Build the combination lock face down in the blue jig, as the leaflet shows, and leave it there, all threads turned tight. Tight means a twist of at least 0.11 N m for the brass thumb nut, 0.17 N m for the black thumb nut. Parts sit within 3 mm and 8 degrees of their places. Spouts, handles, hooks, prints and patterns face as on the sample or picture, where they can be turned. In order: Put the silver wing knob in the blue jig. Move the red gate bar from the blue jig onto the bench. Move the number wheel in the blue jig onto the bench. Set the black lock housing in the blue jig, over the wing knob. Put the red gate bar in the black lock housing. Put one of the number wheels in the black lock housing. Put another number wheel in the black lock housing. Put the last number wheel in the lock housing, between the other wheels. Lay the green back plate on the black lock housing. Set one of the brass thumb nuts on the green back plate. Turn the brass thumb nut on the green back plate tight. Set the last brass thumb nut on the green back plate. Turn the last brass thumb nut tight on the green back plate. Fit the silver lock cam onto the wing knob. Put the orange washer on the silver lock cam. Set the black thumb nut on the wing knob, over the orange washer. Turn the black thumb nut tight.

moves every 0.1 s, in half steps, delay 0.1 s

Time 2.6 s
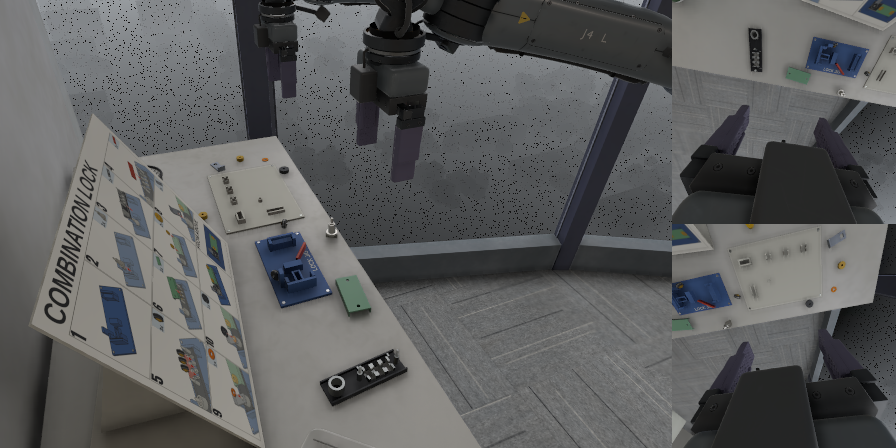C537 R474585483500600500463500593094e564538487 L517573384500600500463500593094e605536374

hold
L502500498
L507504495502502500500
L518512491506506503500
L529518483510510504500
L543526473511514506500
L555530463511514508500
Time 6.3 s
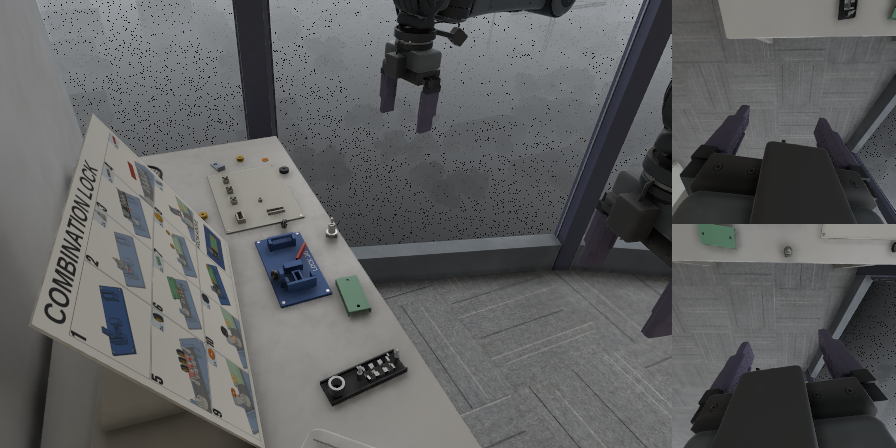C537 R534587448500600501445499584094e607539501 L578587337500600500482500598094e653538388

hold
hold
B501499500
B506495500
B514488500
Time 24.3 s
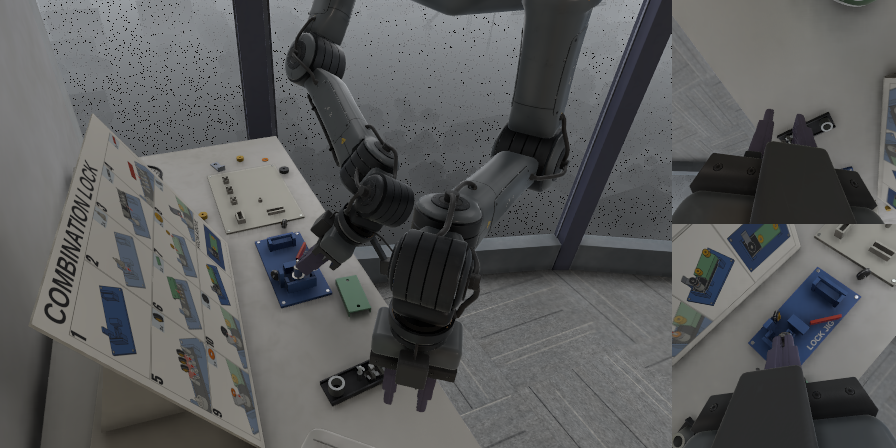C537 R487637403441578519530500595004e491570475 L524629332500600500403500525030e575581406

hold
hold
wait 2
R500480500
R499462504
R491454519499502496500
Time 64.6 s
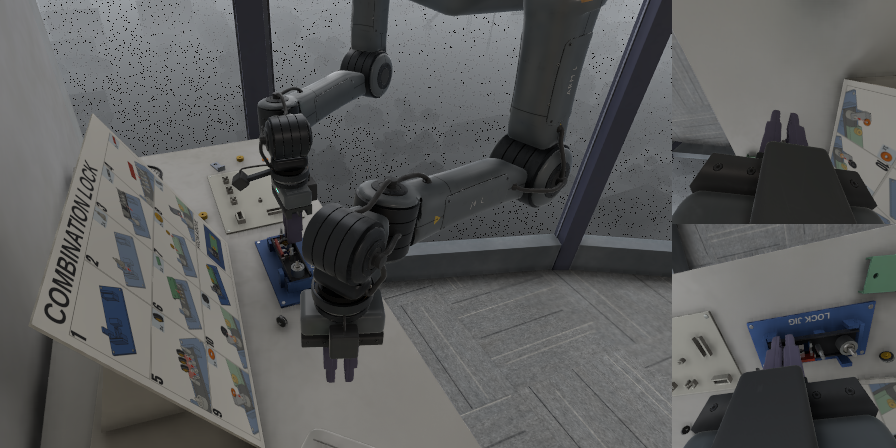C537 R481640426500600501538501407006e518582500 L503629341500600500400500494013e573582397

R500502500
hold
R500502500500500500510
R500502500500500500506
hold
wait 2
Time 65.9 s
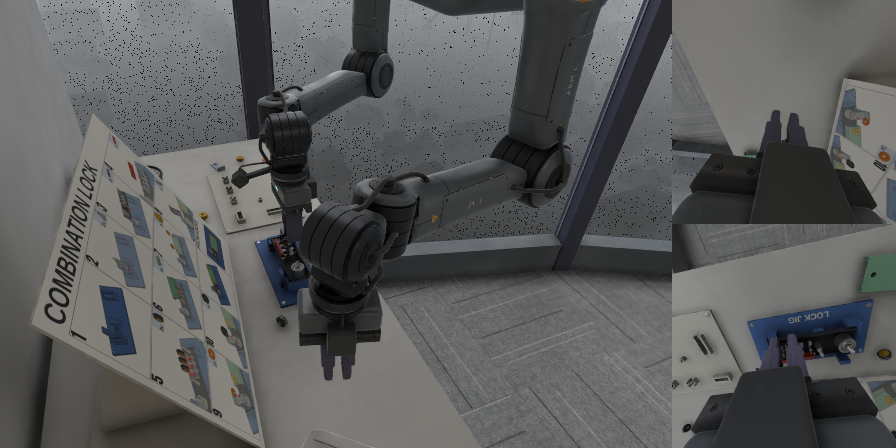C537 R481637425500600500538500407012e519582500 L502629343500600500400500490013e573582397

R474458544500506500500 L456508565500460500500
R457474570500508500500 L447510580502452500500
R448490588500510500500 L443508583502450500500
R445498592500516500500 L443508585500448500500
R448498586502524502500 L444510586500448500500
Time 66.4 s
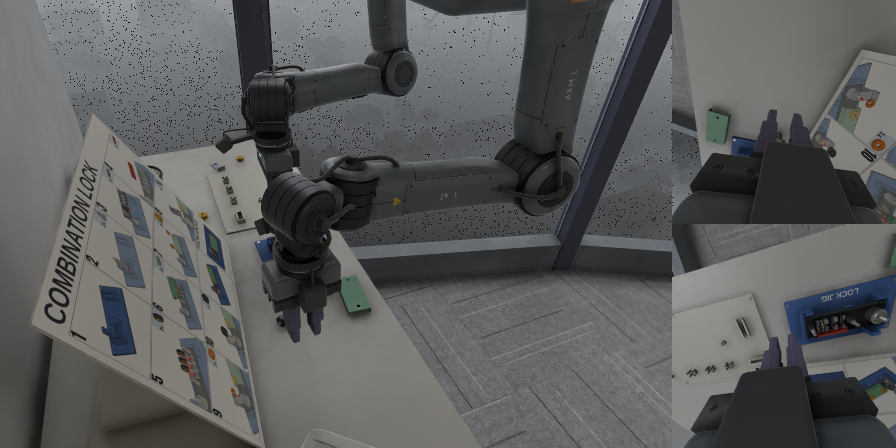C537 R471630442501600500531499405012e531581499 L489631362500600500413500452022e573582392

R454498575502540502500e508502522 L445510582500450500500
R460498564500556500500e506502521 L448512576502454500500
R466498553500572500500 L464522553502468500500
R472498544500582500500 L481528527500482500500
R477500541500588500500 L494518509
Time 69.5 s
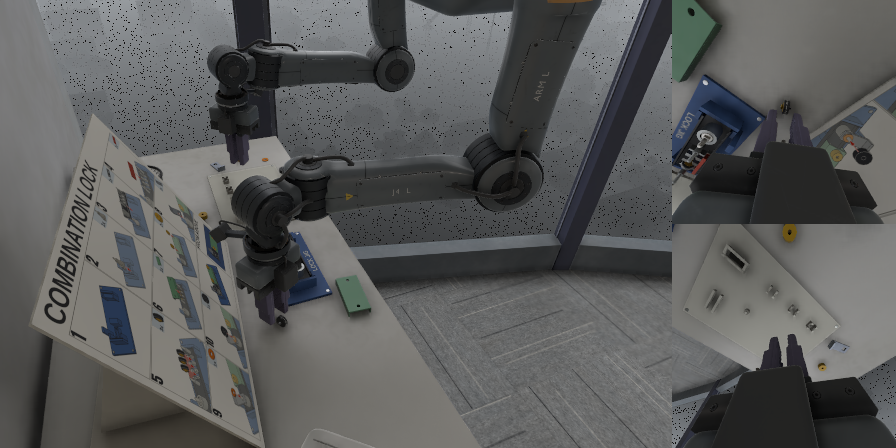C537 R447629482500600500404500529012e532582512 L477644381500600500439500421022e562583396

hold
hold
hold
hold
hold
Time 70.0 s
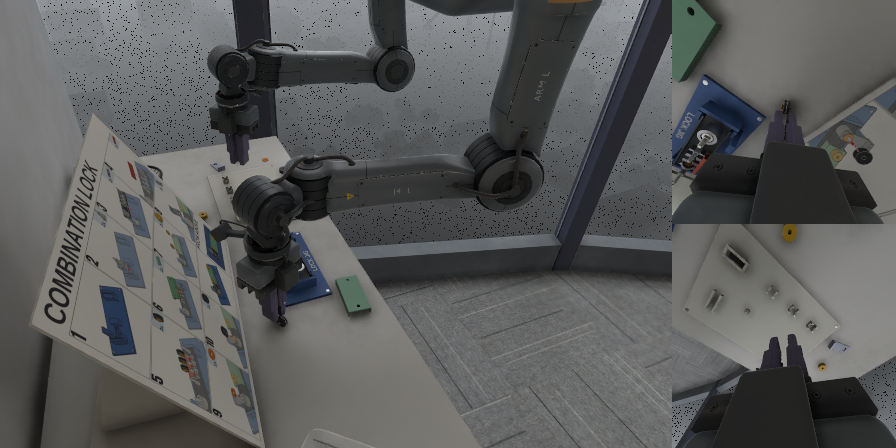C537 R447629482500600500404500529012e532582512 L477644381500600500439500421006e562583396

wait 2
L500484500
L500466500
L498444498
L500430500500502498500
R500500500 L503434509500514498500
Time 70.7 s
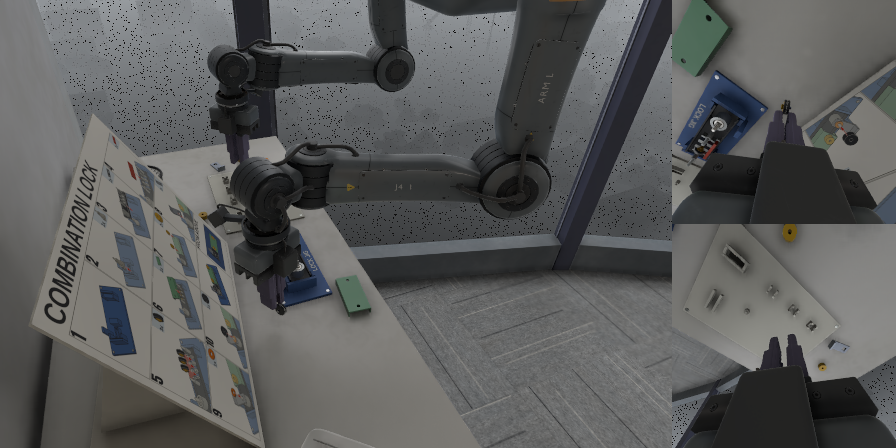C537 R447629482500600500404500529012e532582512 L476635381500600499439499421006e563583391

L505450519502532500500
L508472536502554500500
L510492548500574498500
L510500550500582500500
L510500550502582500500
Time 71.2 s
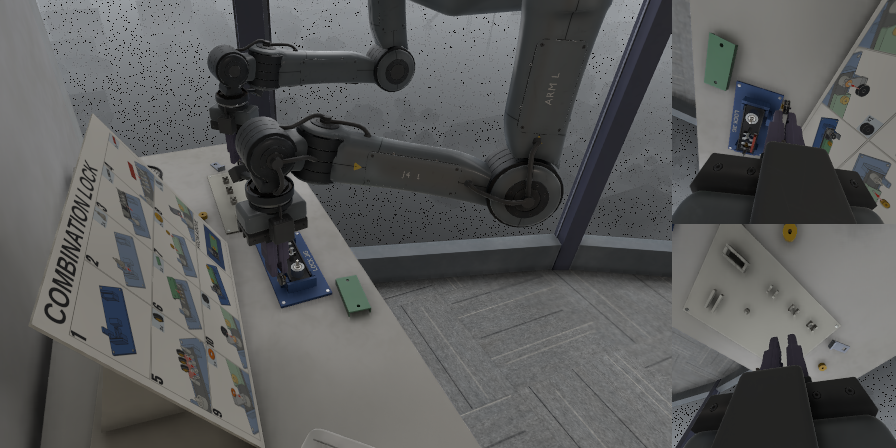C537 R447629483500600500404500529012e532582512 L478626389500600500409500458006e565582385

L511500551500582500500
L509500552500582500500
L510500550502582500500
L511500551502582500500
L511500551500582500500e512500524
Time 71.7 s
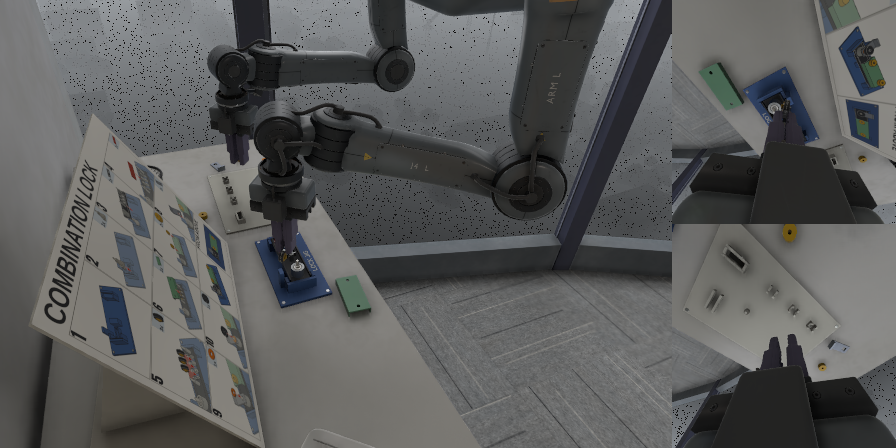C537 R447629482500600500404500529012e532582512 L481626403500600500406500535006e569582390

L510502550500580500500e508500524
L508504550502576500500
L509508544502570500500
L509522532500554500500
L504536521500534500500
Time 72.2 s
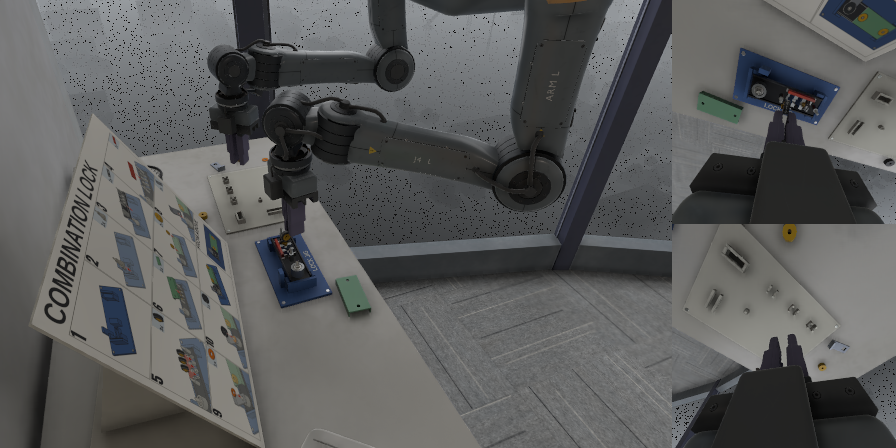C537 R447629483500600500404500529012e532582512 L484628416500600501453499588006e571582395

L500538510502516500500
L499532504
L500520500500500500500
hold
L500500498
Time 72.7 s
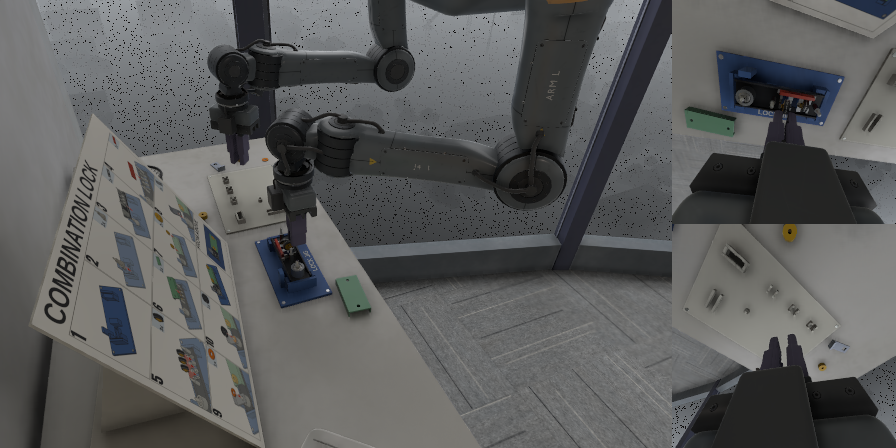C537 R447629483500600500404500529012e532582512 L484636418500600501463499593006e572582396

hold
hold
L500508498498500500500
L500516498
L500520498
L502518500500502502500
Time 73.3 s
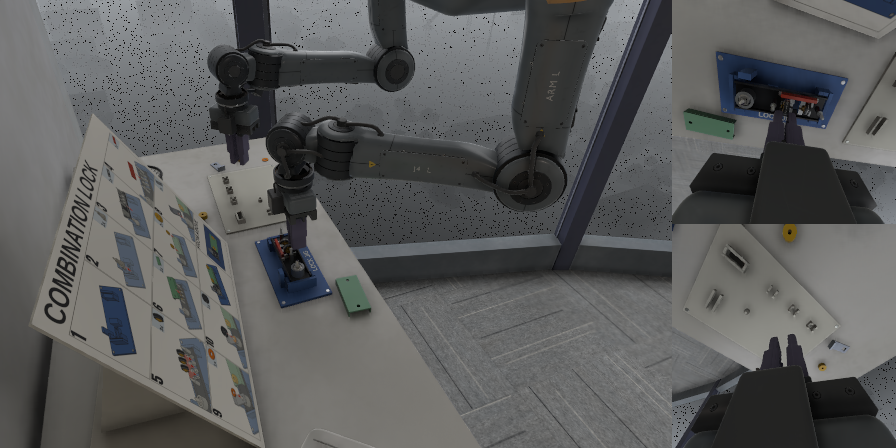C537 R447629482500600500404500529012e532582512 L484638418500600500463500593006e572582395

L502512500
L500504500500500500500
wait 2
L500500500500500500510
L500500500500500500506
hold
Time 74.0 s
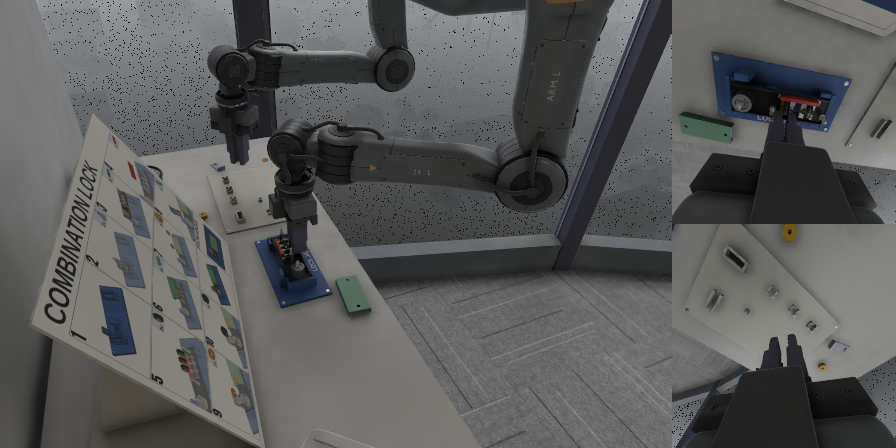C537 R447629482500600500404500529012e532582512 L484640418500600500463500593006e572582395

hold
hold
hold
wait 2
R492502501500516500509 L500482500
R480502499500536500500 L501464496
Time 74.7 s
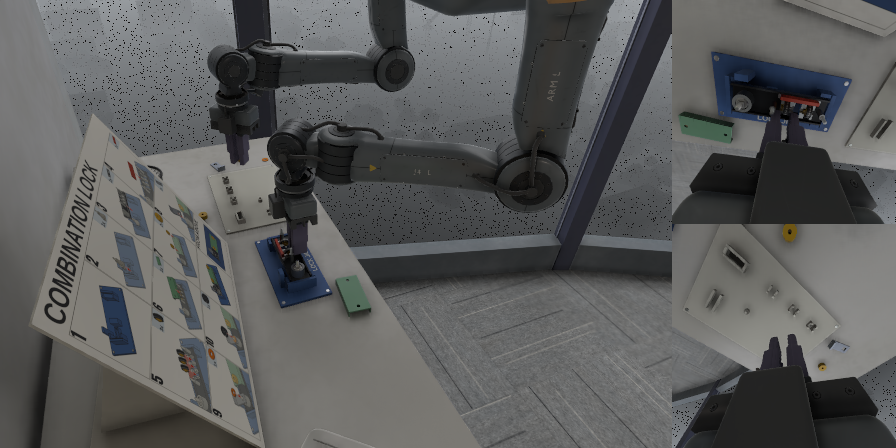C537 R447629482500600500404500529012e532582512 L484640418500600500463500593012e572582395

R466504498500558500500 L503454480500494500500
R456504498500576500500 L509454459500486500500
R452506498500584500500 L518470430500476500500
R452506498500586500500 L524490407500470500500
R453506500500586500500 L526500397500466500500
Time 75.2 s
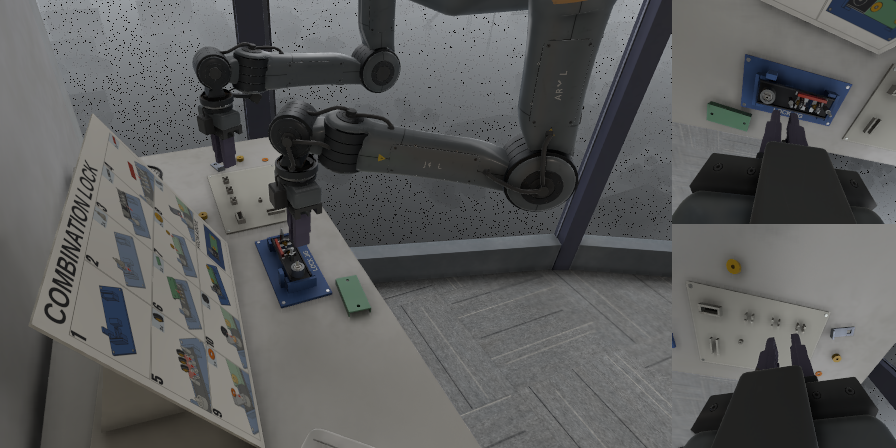C537 R437630482500600500436500577021e522583513 L486629409500600500454500589012e576582395

R451506500500586502500 L524500397500464500500
R449506499500586502500 L524498397498466500500
R452506498500586500500 L524498397498466500500
R452506498500586500500 L524500395500464500500
R451506500500586500500 L526500395500464500500
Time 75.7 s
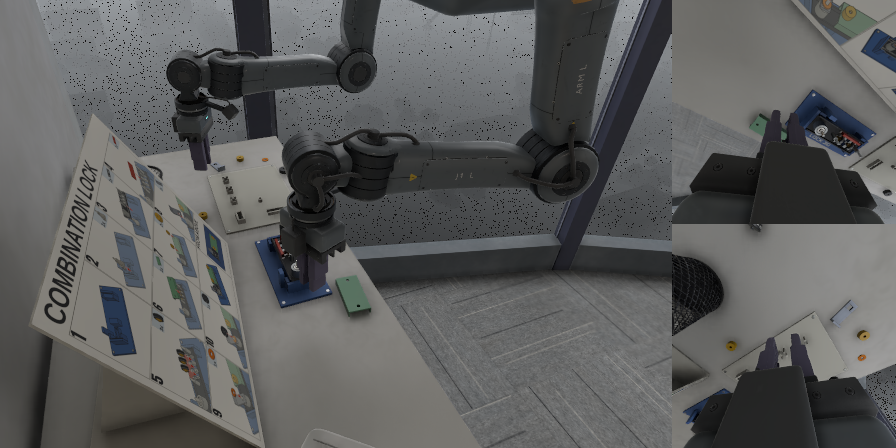C537 R424632482500600500513500599021e509582511 L494629380500600500428500569012e582581399

R451506500500586500500 L526500397498466498500
R452506498500586500500 L524498397498466498500
R452506498500586502500 L522498398498468500500
R452504498500586502500 L522498406500470500500
R452506498500586500500 L518500430500476500500
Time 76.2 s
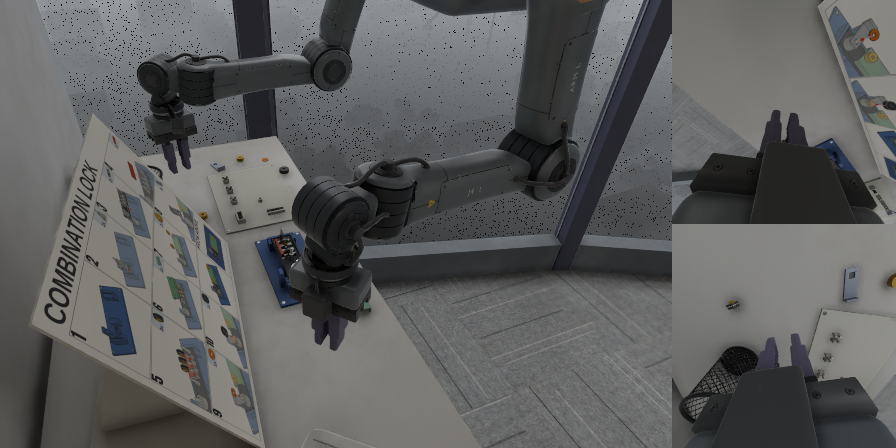C537 R411634482500600500582500557021e495579506 L501629352500600500409500542012e576582401

R449506499500586500500 L510500455498484500500
R451506500500586500500 L504500478
R453506500500586500500
R451504500500586500500
R454504498502582500500 L500500502500500500500
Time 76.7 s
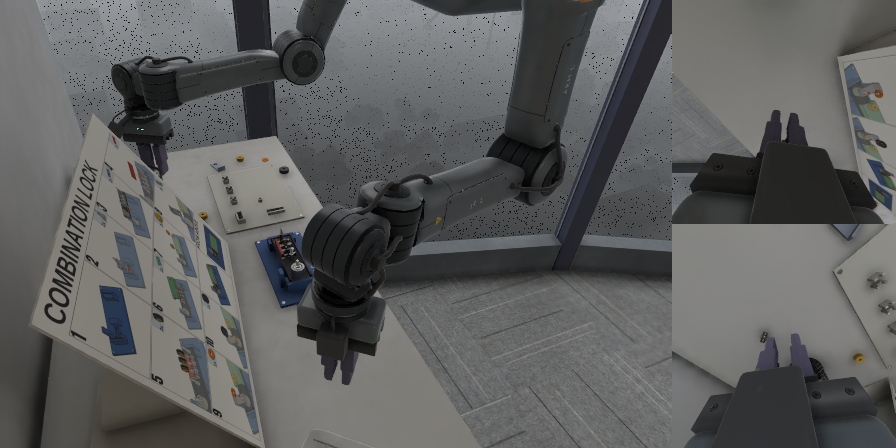C537 R397635481500600499597500478021e480572496 L503629341500600500405500530012e572582399

R464504498502564500500
R478504498500544500500
R489502502500522500500
hold
R500500500
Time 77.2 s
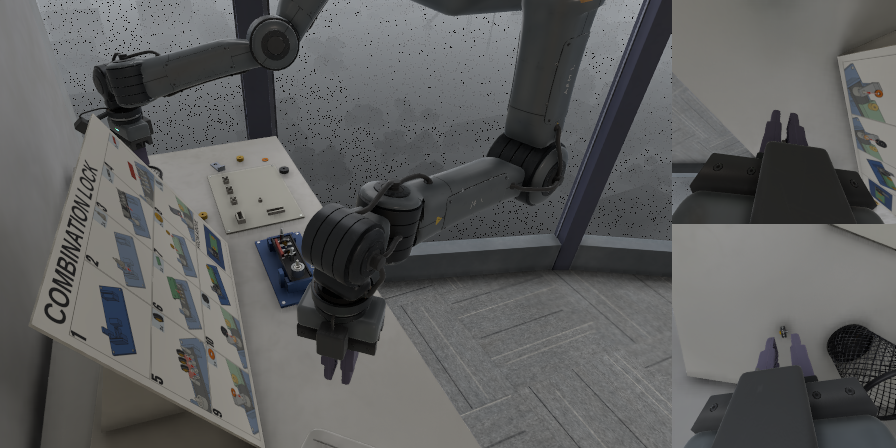C537 R389636481500600500573499432021e469563487 L503629341500600500405500530012e572582399

hold
hold
hold
R500510500
R500522500
R502526500500498500500
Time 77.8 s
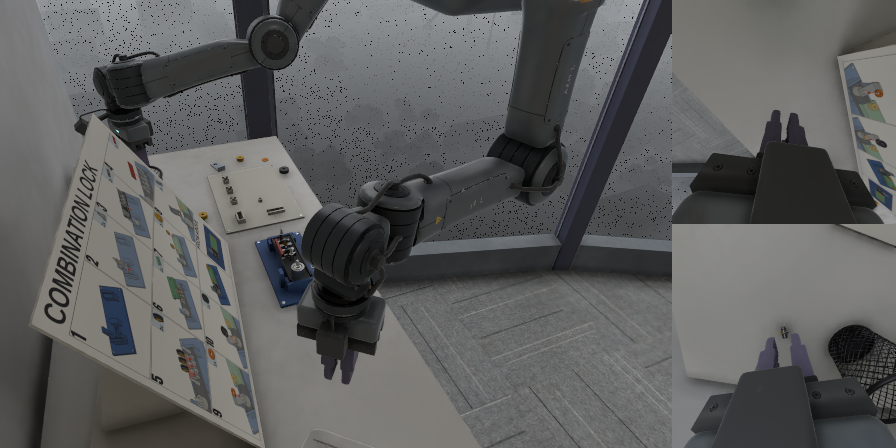C537 R389638481500600500573500432021e469563487 L503629341500600500405500530012e572582399

R502526500
R500522500
R500516500
hold
hold
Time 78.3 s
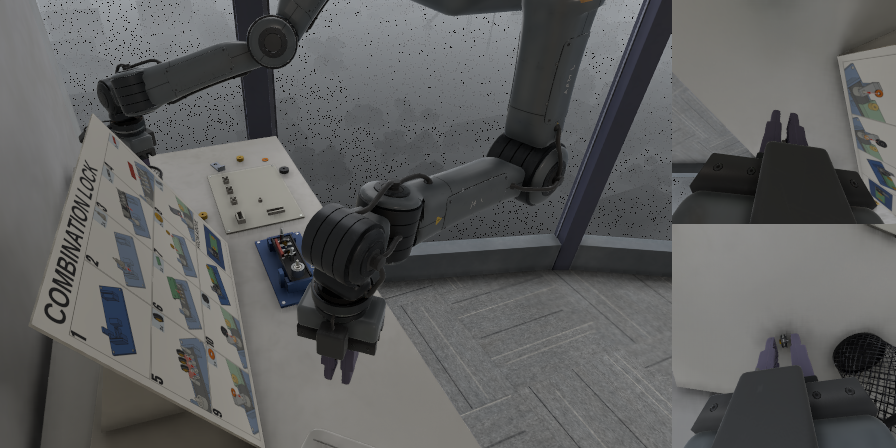C537 R389644481500600500574500433021e469563486 L503629341500600500405500530012e572582399

R500500500500500500479
hold
hold
hold
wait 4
R500482500
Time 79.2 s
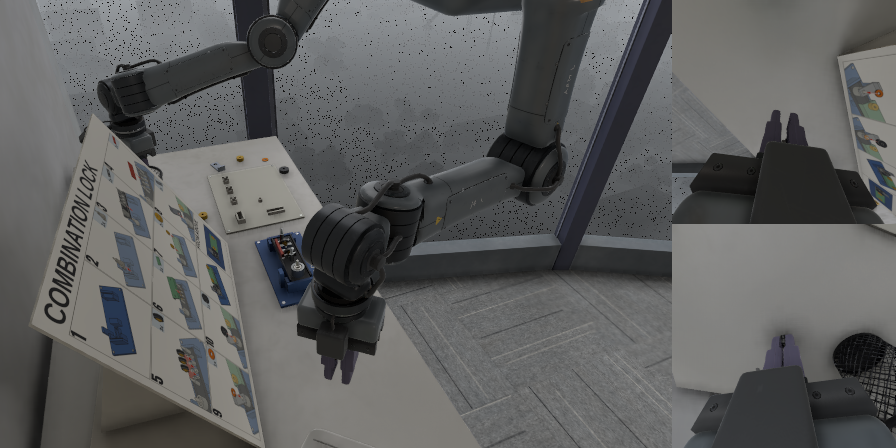C537 R389644481500600500574500433006e469563486 L503629341500600500405500530012e572582399

R500462500
R500438502
R504424501500496500500e500512533
R524436488500480500500e515526551
R553460475500464500500e535540567
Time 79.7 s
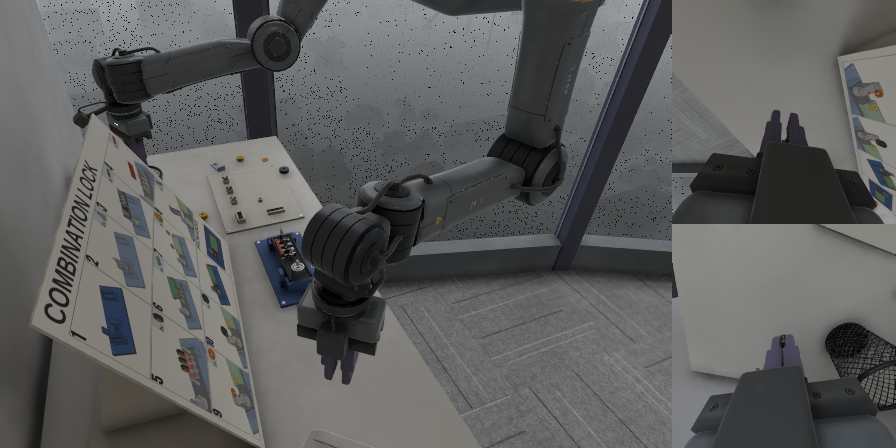C537 R389631481499600500575500433006e470565490 L503629341500600500405500530012e572582399

R584484462500446498500e553546570
R599498454500434498500
R604502453500432498500
R606502451498430498500
R604500453498430498500
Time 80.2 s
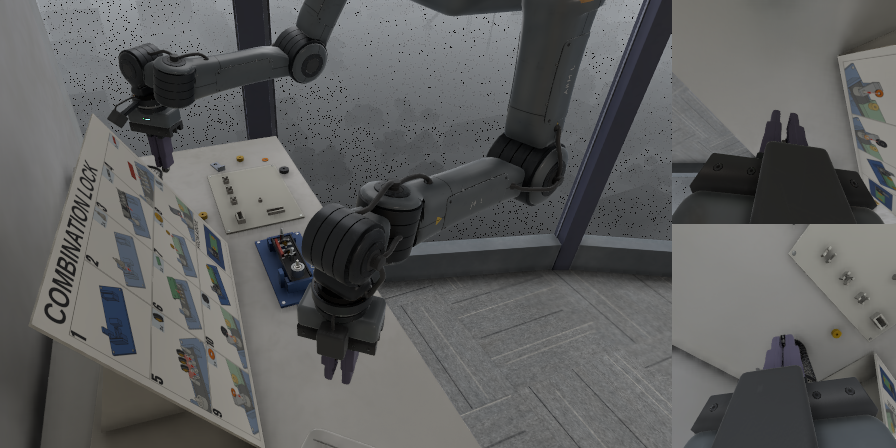C537 R411626471499600501597501478006e483575507 L503629341500600500405500530012e572582399

R604500453500430498500
R602502453500430498500
R598502450500428500500
R593500443500426500500
R588500438500422500500
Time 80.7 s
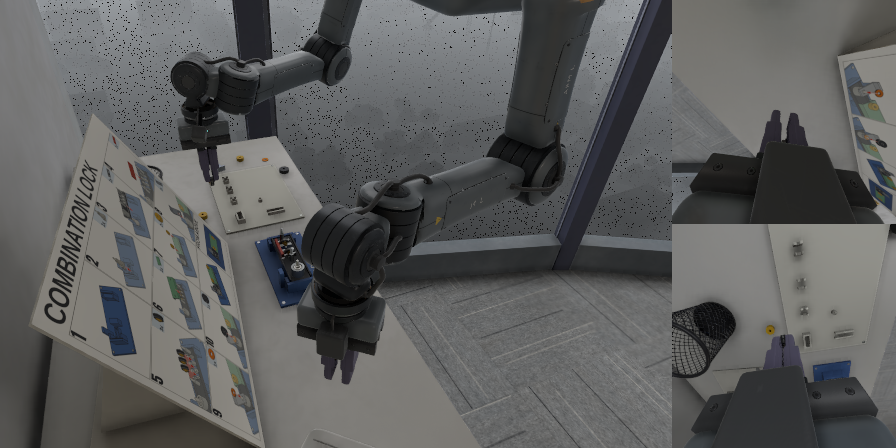C537 R439626458499600500590500544006e497580517 L503629341500600500405500530012e572582399

R583500429500418498500
R580500423500414498500
R577500420498414500500
R575500420498414500500
R575500420500412500500
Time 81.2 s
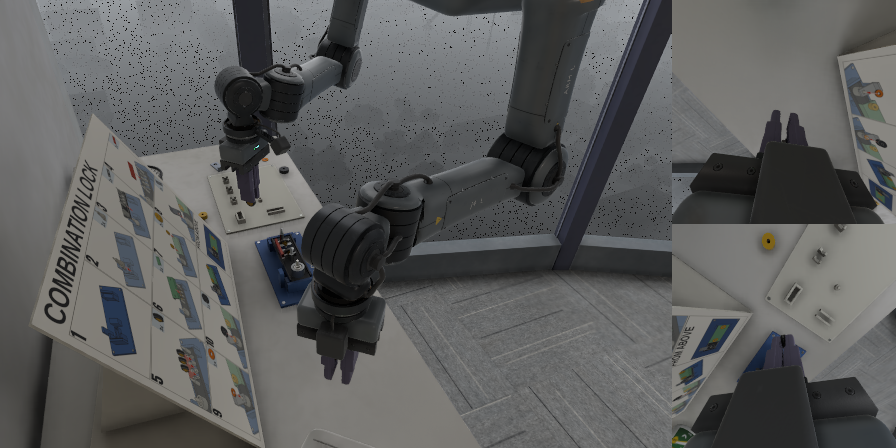C537 R462626438499600500531500595006e503582513 L503629341500600500405500530012e572582399

R570502423500416500500
R555516441500436498500
R537534462500458498500
R517540483498480500500
R505538497
